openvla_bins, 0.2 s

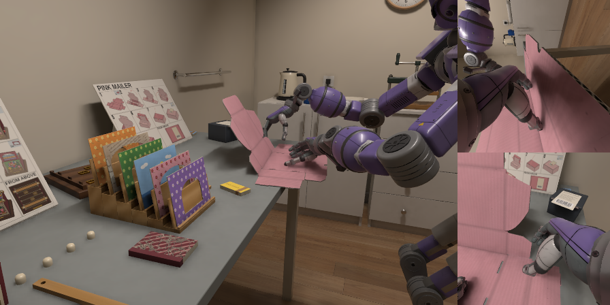R 187 -61 1341, -8 97 -23, -92 2 40, 58, tips 15 10 125, 21 83 126, 4 84 125, -13 84 122. L 223 29 1161, -76 44 47, -36 32 -88, 83, tips 6 2 124, 15 -95 125, 3 -97 125, -12 -98 121. Base. Camera 1146, 0 -96 -27

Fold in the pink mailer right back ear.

128 143 120 146 110 132 120 128 133 128 128 125 128 128 126 128 128 128 128 128 128 128 128 128 128 224 128 128 128 128 128 128 128 128 128 128 128 128 128 128 128
